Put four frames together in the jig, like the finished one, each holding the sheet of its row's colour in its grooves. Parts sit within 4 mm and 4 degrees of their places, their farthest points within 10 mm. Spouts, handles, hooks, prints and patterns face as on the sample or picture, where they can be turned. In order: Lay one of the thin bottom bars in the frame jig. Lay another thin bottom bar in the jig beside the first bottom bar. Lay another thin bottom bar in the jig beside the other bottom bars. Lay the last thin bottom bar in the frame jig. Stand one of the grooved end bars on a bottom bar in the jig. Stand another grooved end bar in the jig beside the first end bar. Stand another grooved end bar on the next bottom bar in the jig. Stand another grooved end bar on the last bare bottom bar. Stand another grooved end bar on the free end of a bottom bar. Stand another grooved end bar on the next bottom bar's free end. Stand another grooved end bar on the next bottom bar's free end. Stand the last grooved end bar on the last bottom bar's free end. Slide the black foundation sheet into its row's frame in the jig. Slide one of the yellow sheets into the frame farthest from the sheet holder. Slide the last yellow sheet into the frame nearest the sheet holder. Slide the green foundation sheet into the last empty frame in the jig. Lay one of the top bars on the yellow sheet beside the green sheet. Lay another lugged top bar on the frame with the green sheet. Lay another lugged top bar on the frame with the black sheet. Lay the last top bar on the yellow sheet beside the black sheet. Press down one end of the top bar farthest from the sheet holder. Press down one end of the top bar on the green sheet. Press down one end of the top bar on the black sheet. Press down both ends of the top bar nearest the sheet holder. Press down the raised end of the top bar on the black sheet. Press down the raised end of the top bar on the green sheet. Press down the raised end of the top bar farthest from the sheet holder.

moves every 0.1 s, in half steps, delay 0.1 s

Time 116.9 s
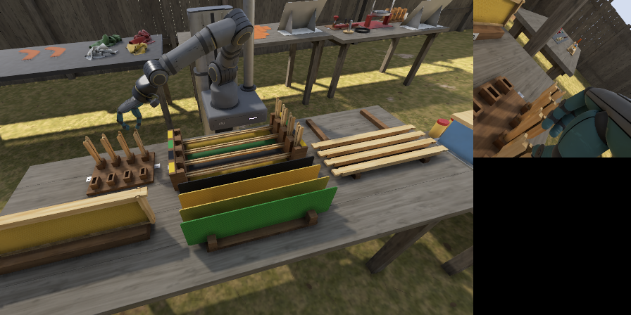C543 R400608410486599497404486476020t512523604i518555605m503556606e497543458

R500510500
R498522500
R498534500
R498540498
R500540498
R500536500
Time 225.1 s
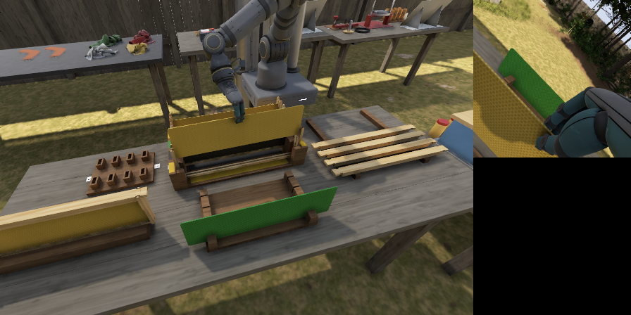C543 R497592392510599495532492406000t513533605i518546605m504545605e542518457

R500590500e495534458
R500590500
R500584500
R500568500
R500550500
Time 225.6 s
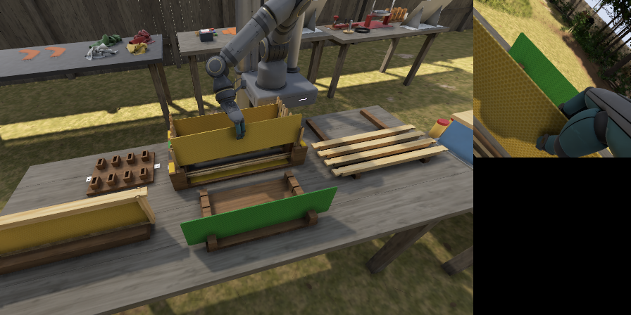C543 R497608392509599494532492406000t513533605i518546605m504545605e540524450

R500532500
hold
hold
hold
R500502500
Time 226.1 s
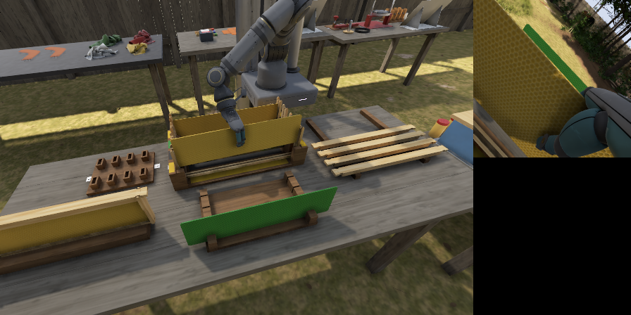C543 R497615392509599494532492406000t513533605i518546605m504545605e539526447

hold
hold
hold
hold
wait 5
R500496498
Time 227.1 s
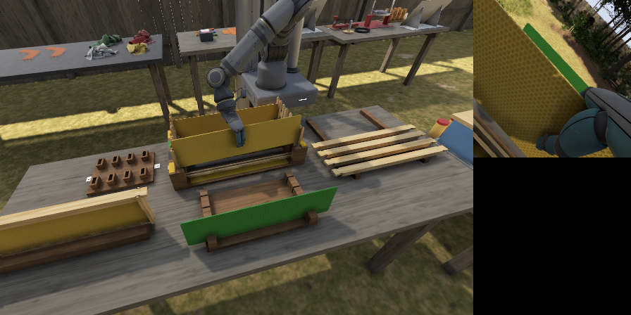C543 R497615392509599494532492406000t512533605i518546605m504545605e539527447

R499496496
R499496494500500502500
R500496492
hold
R499498494498500502500
R499498494t501504499
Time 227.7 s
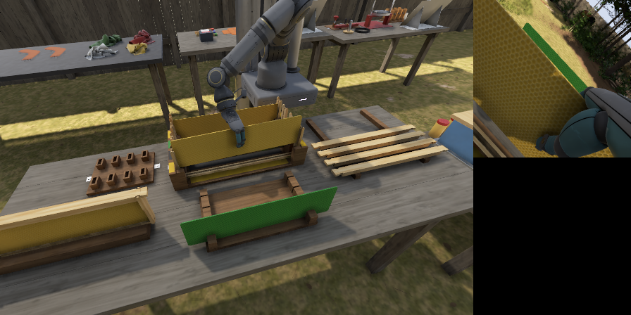C543 R497615391508600494532492406000t512533605i518545605m504544605e539527447

hold
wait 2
R500500498
R500504500502500500500t499506498
R500508502503500503500
R499512504t498506498
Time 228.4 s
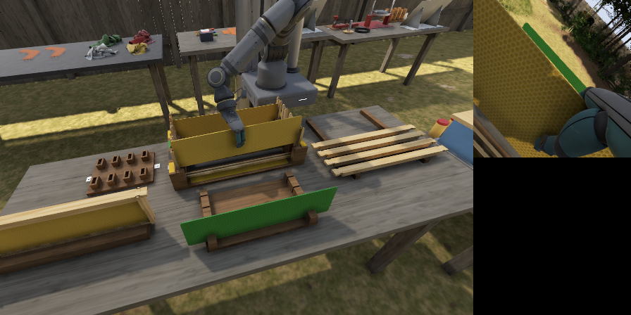C543 R496615391507600494532492406000t513531605i518544605m504544604e539527447

R499514504503498503500
R500514502504500501500
R500514502504500501500
R500514502504500501500t500504499i500498499
R502516500504500501500t501504499
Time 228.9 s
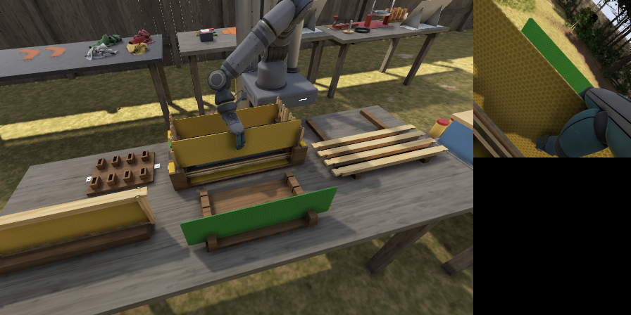C543 R496617391506600496533495406000t512533605i518545605m504544605e540528446

R500516500504500501500
R500516500504500501500
R500514500503500503500
R500514500503500503500
R500514500504500501500
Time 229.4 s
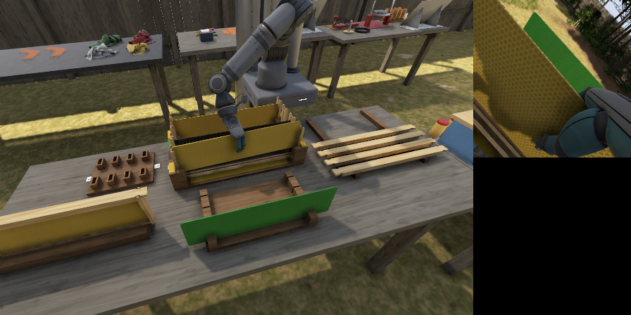C543 R496621392505600499533497406000t513533605i518545605m504544605e540529444

R500514500504500501500
R500516500504500501500
R502516500504500501500
R502516498504500501500e506514489
R502514498504500501500
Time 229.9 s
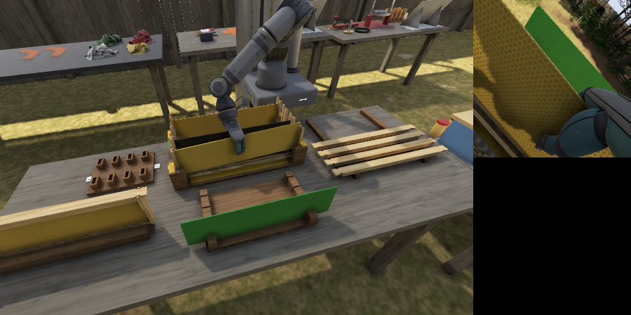C543 R496624392504600501533500406000t513533605i518545604m504544605e540531443

R500514498
R500516500
R500516500
R500516500
R500512500
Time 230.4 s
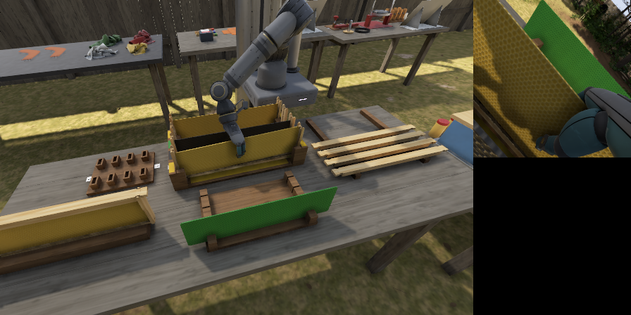C543 R496627392504600503533502406000t513533605i518545604m504544605e540534441

R500508500502500500500
hold
hold
hold
hold
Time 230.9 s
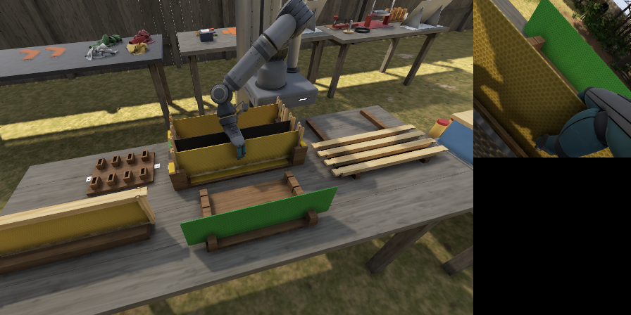C543 R496629392504600504533502406000t513533605i518545604m504544605e540535440

Rt500501500i500499500
Rt500499500i500501500m500501500
Rt500499500
Rt500498500i500502500m500502500
Rt500498500i500503500m500503500
Rt500495500i500505500m500505500
Rt500490500i500511501m500511501
Ri500509501
hold
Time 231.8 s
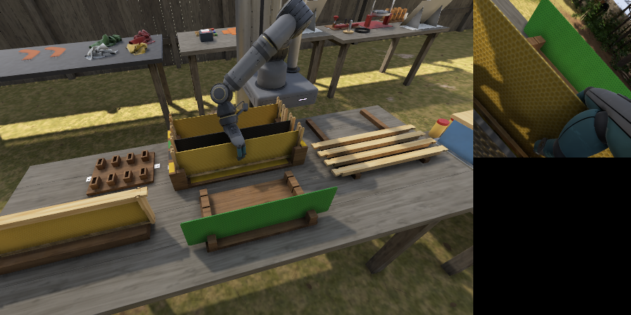C543 R496628392504600504533502406011t513527605i518551605m504550605e540534440

hold
hold
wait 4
R500498500
R500484500
R500464500
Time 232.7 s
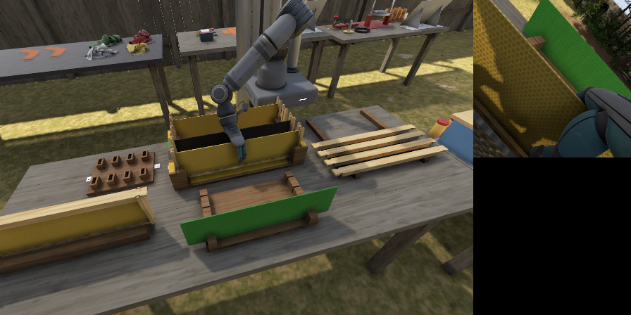C543 R496628392504600504533502406024t513521605i518557606m504557606e540534440

R500432500
R500404498
R503386488498500500500e519452543
R506382475
R514410444496502499500
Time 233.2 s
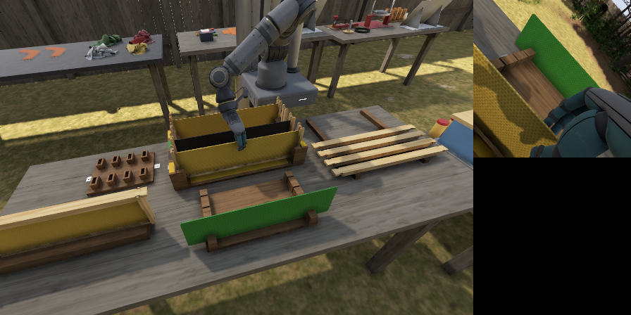C543 R497613391504600503533502406024t513521605i518557606m504557605e542528446

R524444409494504501500
R530480382492506500500
R535502368490506500500e505552458
R536516363490506500500e501562451
R536522363488506499500e497570450
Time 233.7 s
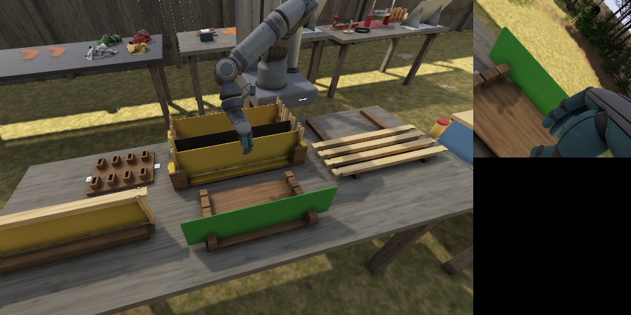C543 R501604372504600499530498405024t513521605i518557606m504557606e544529445

R536526363488506499500e488574450
R536526365488506499500e482580453
R535526368488506499500
R532526374488506499500
R530524394490506500500
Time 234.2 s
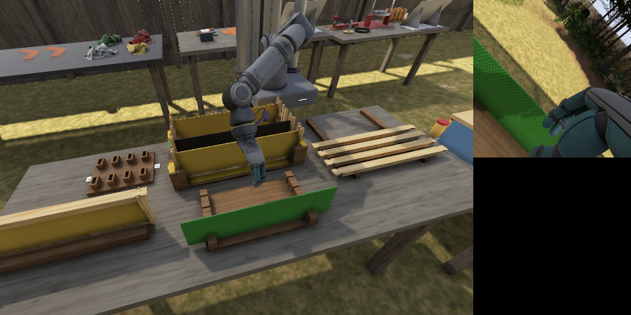C543 R508609345503600493526492404024t513521605i518557606m504557606e542544435

R522520417
R514514448
R508508473
hold
R501500496
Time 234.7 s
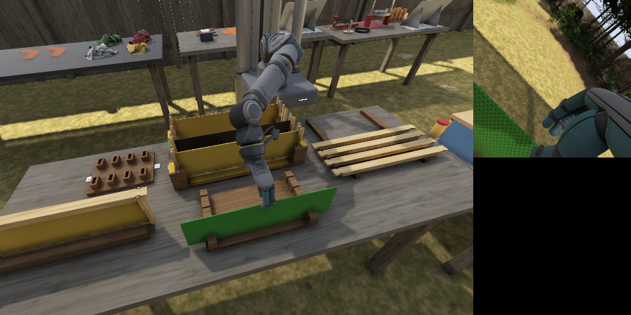C543 R512612332503599489524489404024t513521605i518557606m504557606e535556431

hold
hold
hold
R498514502t500507500i500495500m500495500
R497530503t500508500i500494500
R497542503i500494500m500494500
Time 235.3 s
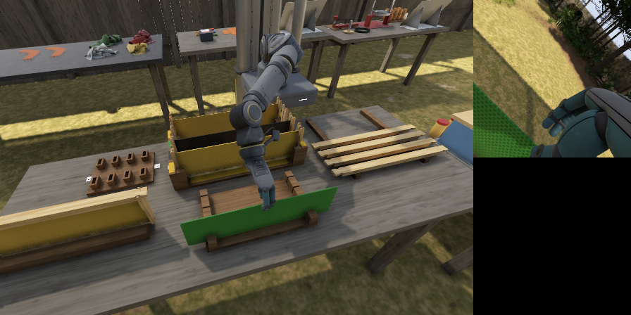C543 R512613331503599489524488404020t513523605i518555606m504555606e535557431

R500542502t500507500i500494500m500494500
R500530500t500506500i500494500m500494500
R500516500t500506500i500494500m500494500
Rt500507499i500493499m500494499
Rt500503499i500495499m500498499
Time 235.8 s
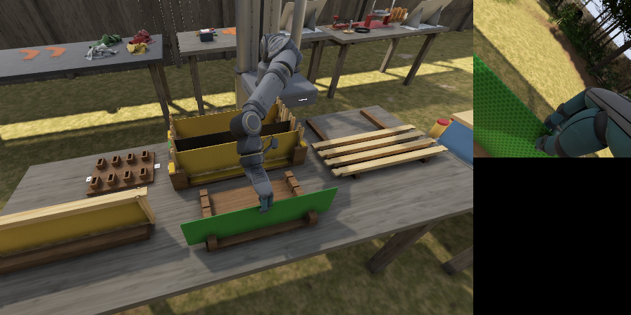C543 R512619331503599489524488404002t513533605i518547606m504547606e534559430

Rt500507498m500498499
Rt501511496i499495498
Rt501513495i499493497m500497498
hold
Ri499492497m500495498
hold
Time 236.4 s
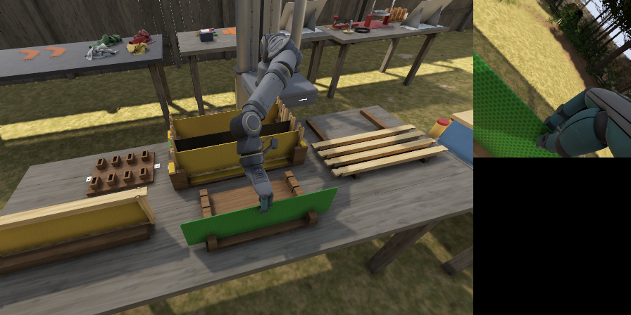C543 R512620332503599489524488404000t513535604i518545606m504545605e534559430

Rt502511496i499494498
hold
Rt503511496
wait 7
R500484500
R500466500
R500434502
R499408506e510460508
R493386521e519440516
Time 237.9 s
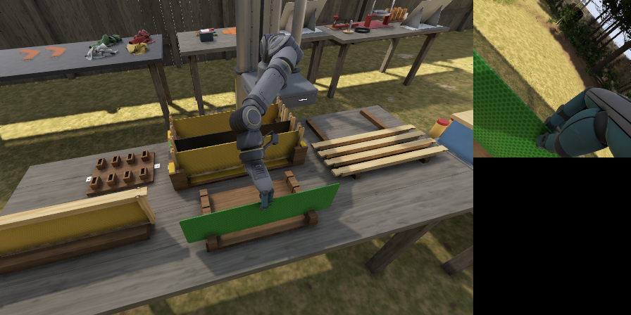C543 R512614331503599489524488404000t513535605i517545606m504545605e535557431

R489376543e527422524
R481382569500500498500e535406538
R475392593e538398549
R472408610e536398559
R469422622503500497500e530402566
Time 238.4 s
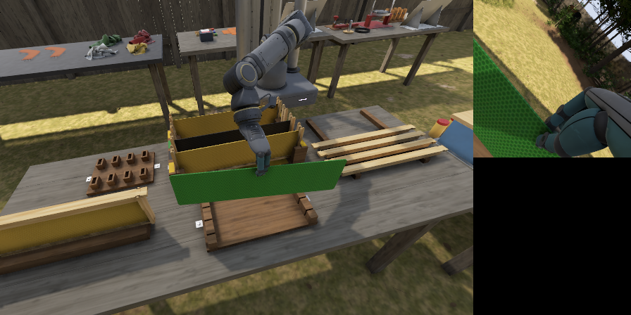C543 R509591342503599488524488404000t514535605i517546606m504544605e540542436

R467434630e523408573
R466442636e516414577
R464450637e509420582
R463454639504498499500e502428584
R463460639e495432587
